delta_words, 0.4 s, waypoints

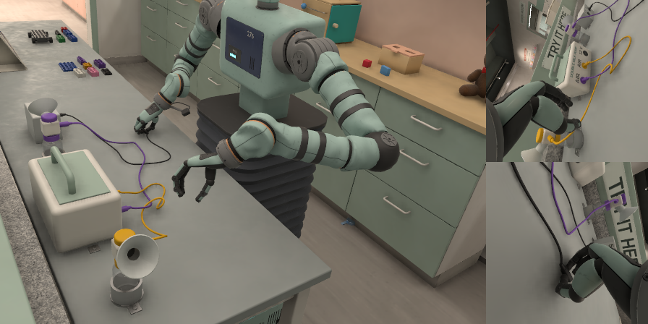R -262 710 1344, -24 94 24, -72 -1 -70, 3, tips 14 28 90, 15 50 91, 6 37 62. L -53 557 791, -22 94 -25, 96 17 -21, 26, tips 12 -20 105, 18 -59 105, 4 -59 105. Base. Camera 708, 6 51 86, 99 -11 0

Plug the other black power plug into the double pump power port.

R down 3 away 1 tipaway 0 close 3t501504498i501495498m500500497 L left 1 open 1t500500500i500500500m500500500
